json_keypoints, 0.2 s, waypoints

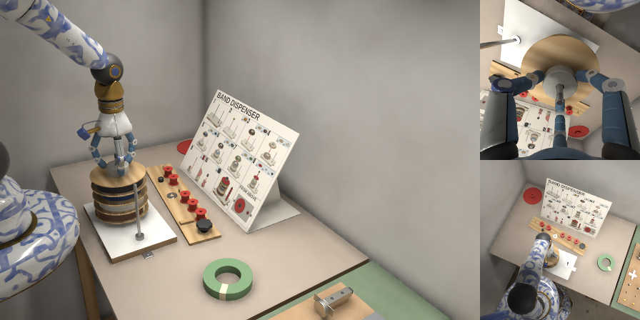R 354 68 169, -1 -1 -100, 9 100 -1, 56, tips 0 -36 147, 32 18 147, -30 18 146. Base. Camera 100 -883 676, 50 74 -46, 84 -54 4
{"arm": {"points": [354.7, 69.3, 289.3, 350.6, 30.5, 169.7, 357.4, 106.1, 169.0], "thumb": [0.0, -36.1, 146.5], "index": [31.7, 18.1, 146.7], "middle": [-30.5, 17.7, 146.5]}, "base": [0.0, 0.0, 0.000]}

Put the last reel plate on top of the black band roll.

{"arm": {"points": [354.7, 69.4, 291.0, 350.3, 26.7, 171.3, 357.7, 110.1, 170.6], "thumb": [0.0, -42.1, 146.5], "index": [36.7, 21.1, 146.7], "middle": [-35.5, 20.7, 146.5]}, "base": [-0.1, 0.2, 0.000]}
